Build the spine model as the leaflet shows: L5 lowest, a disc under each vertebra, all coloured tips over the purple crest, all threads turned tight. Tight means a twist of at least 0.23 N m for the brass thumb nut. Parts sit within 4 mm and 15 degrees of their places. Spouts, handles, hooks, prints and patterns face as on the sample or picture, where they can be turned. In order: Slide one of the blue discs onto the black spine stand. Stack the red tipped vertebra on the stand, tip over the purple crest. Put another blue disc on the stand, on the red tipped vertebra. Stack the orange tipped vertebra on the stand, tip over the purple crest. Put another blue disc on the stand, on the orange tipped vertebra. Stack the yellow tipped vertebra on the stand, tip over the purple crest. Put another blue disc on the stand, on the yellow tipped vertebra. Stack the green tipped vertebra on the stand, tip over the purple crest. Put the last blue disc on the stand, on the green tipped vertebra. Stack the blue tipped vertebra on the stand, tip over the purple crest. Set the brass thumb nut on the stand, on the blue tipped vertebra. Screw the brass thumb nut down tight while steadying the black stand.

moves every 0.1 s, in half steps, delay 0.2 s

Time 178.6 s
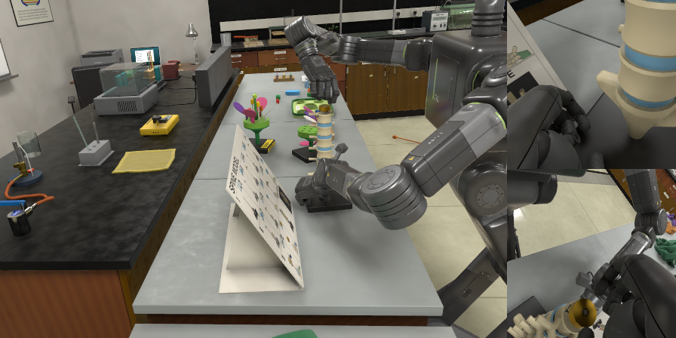C524 R546579543500600500543500410025t516519606i517574608m507544575r490540566l478539560e578553620 L539651532529586541582500443014t517474606i517432608m506457574r490460566l479461559e561593422

hold
R503508497e501498501 L503500497
R503520497e504502504 L503504497
R503524497 L502510496
R502522496 L501510499
R502512496 L501506499
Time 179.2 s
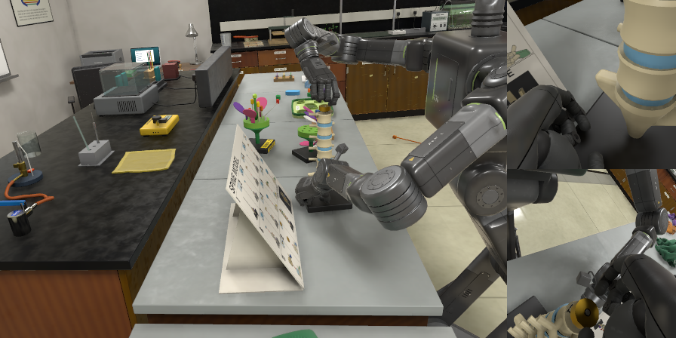C524 R546582543500600500543500410025t516519606i517574608m507544575r490540566l478539560e579554621 L539652532529586541582500443014t517474606i517432608m506457574r490460566l479461559e561594422

R501506499
hold
hold
Lt499501500
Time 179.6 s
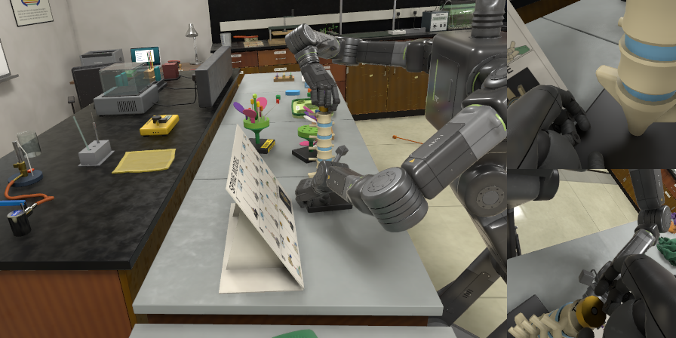C524 R547584542500600500543500410025t516519606i517574608m507544575r490540566l478539560e579555621 L539653532529586542582500443015t518474606i517432607m506457574r490460566l479461559e561594422

Lt499501501
Rt500502500i500497500
R503498497500502500500t501504500i501495500
Ri501495500 Li499500501
R501498499500506500500i500495500
R503498500500510500500t500503500i500495500
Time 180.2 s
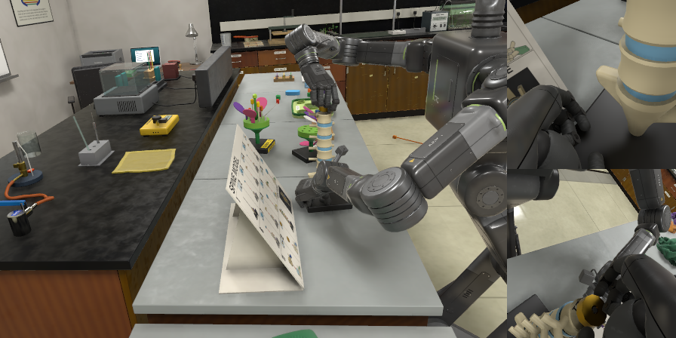C524 R546584542500600500542500409020t517522606i517571608m507544575r490540566l478539560e579555621 L539653532529586541582500443015t518474606i517432607m506457574r490460566l479461559e561594422

R503498500500526500500t499498500i500495500
R501498501500548500500t500501499i501498499m500500499
R501498501500578500500t501506498i501495497m500500497r500500498l501500498 Li500499501
R500498503500600500500t501511497i502491495r500500497
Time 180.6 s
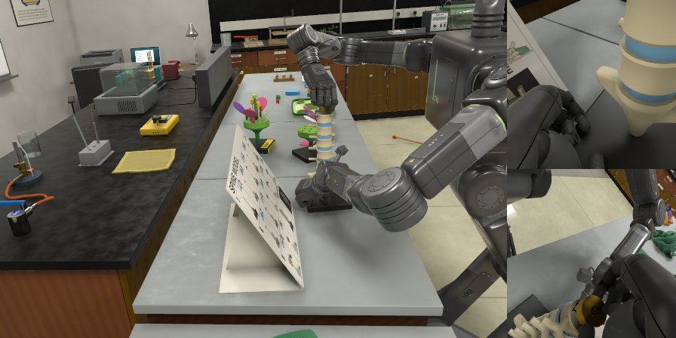C524 R546584542500600500530500405018t516522606i517566608m507544575r490540566l478539560e582555624 L539653532529586542582500443015t517474606i517432608m506457574r490460566l479461559e561594422

R501498501500606500500t501510497i502489495m500500497r500500497l501500497e554470537
R501498501499604501500t501511497i502487495m500500497r500500497 Lt498500501
R503498500499600501500m500500497r500500497l501500497
R503498500500598500500m500500497r500500497 Li499499500
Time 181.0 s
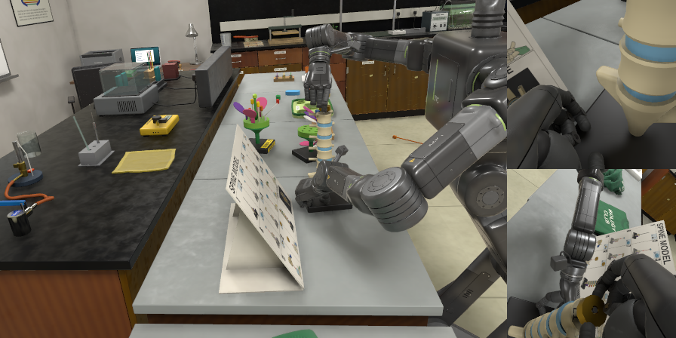C524 R546584543501600501464501407016t517525606i518567608m507544571r490540563l479539557e592550632 L539653532529586542582500443015t517474606i517432608m506457574r490460566l479461559e561594422

R503500500500600500500m500500497r500500497l500500498
R503500500500604500500m500500497r500501497l500500498e455480466 Li499499500
R503500500500608500500 Lt499501500
R503500500501612499500m500500497r500501498l500501498
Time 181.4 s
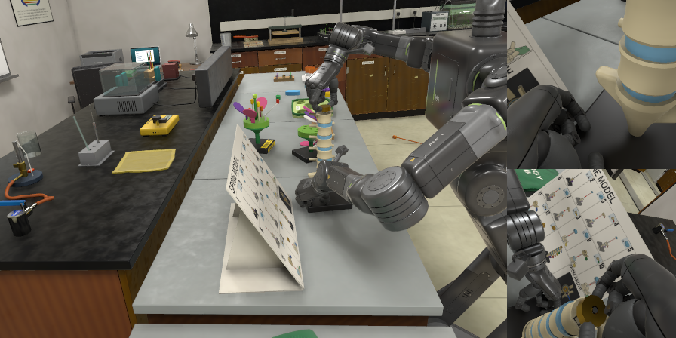C524 R546584543500600500412500452015t517525607i517567608m507544567r490540559l479539554e589546629 L539653532529586542582500443015t517474607i517432608m506457574r490460566l479461559e561593423

R504500499503616500500e411454408
R503500497503618500500e426416397 Lt499501501
R503500497503610500500i502487494m500501499r499501499l500501499e450396399
R504498499503590500500e473404416
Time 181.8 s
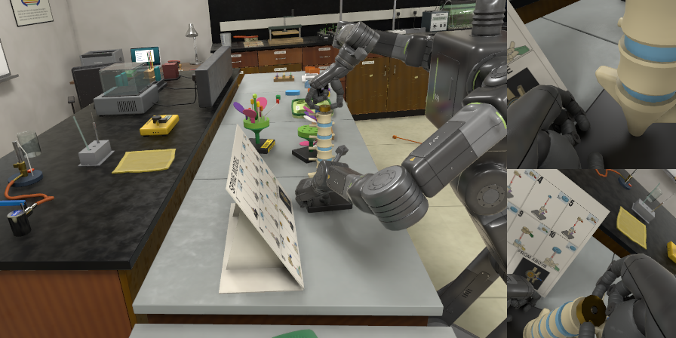C524 R547584543500600499404500528015t517525607i517567608m507544564r490541557l479540552e574536613 L539653532529586542582500443015t517474606i517432607m506457574r490460566l479461559e561593423

R503498500501564499500e490430436 L501504499
R503498500501534499500r500502499l500501499
hold
hold
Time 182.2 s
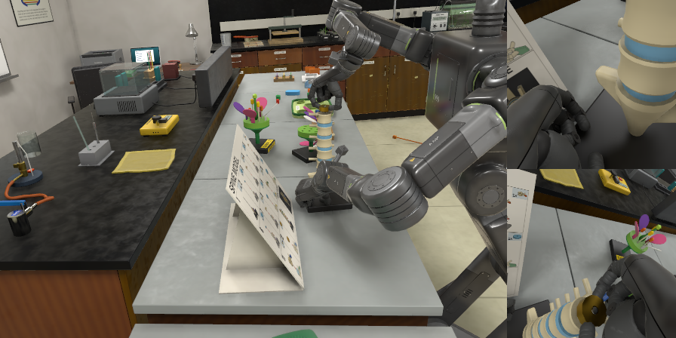C524 R547584543500600499433500575016t517525607i517567608m507545563r490542556l478541551e571521601 L539653532529586542582500443015t517474606i517432608m506457574r490460566l479461559e561593423

hold
hold
Rt500507497i502491496e503492497
R500498500500498500500t500502499i500498499e506486497
R500498500500490500500t500499500i500501500e508488506
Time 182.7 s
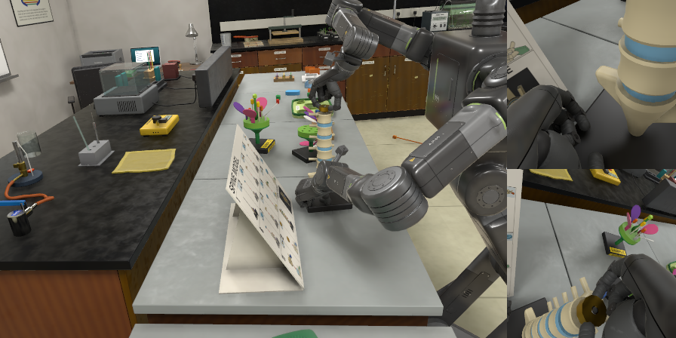C524 R547584543500600500435500576016t517525607i517567608m507545563r490543555l478542550e571521600 L539653532529586542582500443015t517474606i517432608m506457574r490460566l479461559e561593423

R500498500500476500500t500498500i500502500
R500500500500450500500t500497500i500502500
R501500501500426500500t500497500i500502500
R501498501500406500500t499494500i499506500m500499503r500499502l500499501e554526584
